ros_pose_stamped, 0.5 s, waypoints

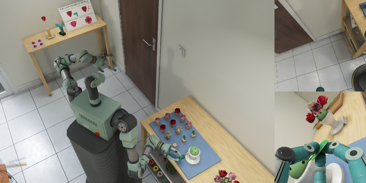R 208 -536 137, -2 -100 -1, -12 1 -99, 4, tips 0 -10 147, 8 5 146, -8 5 145. L 419 223 493, 65 -32 -69, -33 -94 13, 142, tips 0 82 147, 71 -41 147, -71 -41 147. Base. Camera -583 -760 1708, 54 39 -74, 56 -83 -4
right_pose: {position: {x: 0.2082, y: -0.5359, z: 0.1371}, orientation: {x: 0.036, y: -0.710, z: 0.702, w: 0.049}}
right_gripper: {position: 0.0035}
right_thumb: {thumb_x: 0.0000, thumb_y: -0.0099, thumb_z: 0.1466}
right_index: {index_x: 0.0081, index_y: 0.0053, index_z: 0.1458}
right_middle: {middle_x: -0.0083, middle_y: 0.0050, middle_z: 0.1453}
left_pose: {position: {x: 0.4191, y: 0.2229, z: 0.4926}, orientation: {x: 0.911, y: -0.129, z: 0.372, w: 0.126}}
left_gripper: {position: 0.1421}
left_thumb: {thumb_x: 0.0000, thumb_y: 0.0820, thumb_z: 0.1466}
left_index: {index_x: 0.0711, index_y: -0.0410, index_z: 0.1465}
left_middle: {middle_x: -0.0711, middle_y: -0.0410, middle_z: 0.1465}
base: {forward: 0.0000, left: 0.0000, turn_left: 0.000}

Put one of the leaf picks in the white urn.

right_pose: {position: {x: 0.2086, y: -0.5387, z: 0.1334}, orientation: {x: -0.017, y: -0.720, z: 0.692, w: 0.050}}
right_gripper: {position: 0.0000}
right_thumb: {thumb_x: 0.0000, thumb_y: -0.0044, thumb_z: 0.1441}
right_index: {index_x: 0.0070, index_y: 0.0012, index_z: 0.1443}
right_middle: {middle_x: -0.0082, middle_y: 0.0010, middle_z: 0.1442}
left_pose: {position: {x: 0.4190, y: 0.2228, z: 0.4927}, orientation: {x: 0.910, y: -0.129, z: 0.373, w: 0.125}}
base: {forward: -0.0001, left: -0.0001, turn_left: 0.000}
